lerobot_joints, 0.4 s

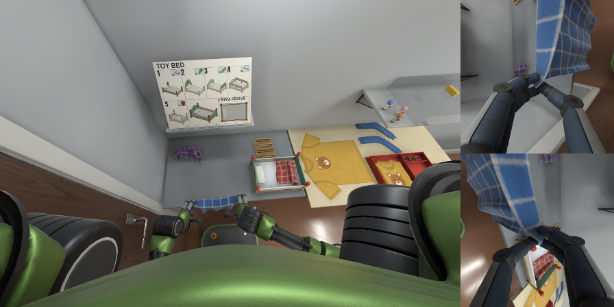R joints -61 -34 122 -6 -82 61, 279 -64 239, 74 4 -67, 67 -3 74, 0, tips 0 -3 146, 12 8 147, -12 9 148. L joints -9 -48 128 6 -72 -1, 268 169 240, 72 -19 -67, -67 3 -74, 0, tips 0 4 145, 12 -4 147, -12 -1 146. Torso joints 837. Base. Camera 94 -4 1064, 47 -3 -88, -6 -100 0
{"right_j1.pos": -60.9, "right_j2.pos": -33.6, "right_j3.pos": 122.4, "right_j4.pos": -5.5, "right_j5.pos": -82.3, "right_j6.pos": 60.7, "right_grip.pos": 0, "right_thumb_x.pos": 0.0, "right_thumb_y.pos": -2.7, "right_thumb_z.pos": 145.6, "right_index_x.pos": 11.5, "right_index_y.pos": 7.8, "right_index_z.pos": 147.3, "right_middle_x.pos": -11.5, "right_middle_y.pos": 9.3, "right_middle_z.pos": 147.6, "left_j1.pos": -9.3, "left_j2.pos": -48.1, "left_j3.pos": 127.6, "left_j4.pos": 6.2, "left_j5.pos": -71.7, "left_j6.pos": -1.2, "left_grip.pos": 0, "left_thumb_x.pos": 0.0, "left_thumb_y.pos": 3.9, "left_thumb_z.pos": 145.1, "left_index_x.pos": 11.5, "left_index_y.pos": -3.9, "left_index_z.pos": 147.3, "left_middle_x.pos": -11.5, "left_middle_y.pos": -0.7, "left_middle_z.pos": 145.8, "t1.pos": 836.5, "forward.pos": 0.0, "left.pos": 0.0, "turn_left.pos": 0.0}

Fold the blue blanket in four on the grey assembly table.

{"right_j1.pos": -47.9, "right_j2.pos": -29.4, "right_j3.pos": 119.9, "right_j4.pos": -3.9, "right_j5.pos": -82.9, "right_j6.pos": 47.5, "right_grip.pos": 0, "right_thumb_x.pos": 0.0, "right_thumb_y.pos": 14.3, "right_thumb_z.pos": 135.8, "right_index_x.pos": 11.5, "right_index_y.pos": -6.4, "right_index_z.pos": 141.2, "right_middle_x.pos": -11.5, "right_middle_y.pos": -6.6, "right_middle_z.pos": 140.7, "left_j1.pos": -7.8, "left_j2.pos": -40.1, "left_j3.pos": 125.0, "left_j4.pos": 5.5, "left_j5.pos": -77.2, "left_j6.pos": -2.1, "left_grip.pos": 0, "left_thumb_x.pos": 0.0, "left_thumb_y.pos": -12.4, "left_thumb_z.pos": 136.1, "left_index_x.pos": 11.5, "left_index_y.pos": 11.2, "left_index_z.pos": 140.0, "left_middle_x.pos": -11.5, "left_middle_y.pos": 11.1, "left_middle_z.pos": 139.8, "t1.pos": 836.5, "forward.pos": 0.0, "left.pos": 0.0, "turn_left.pos": 0.0}
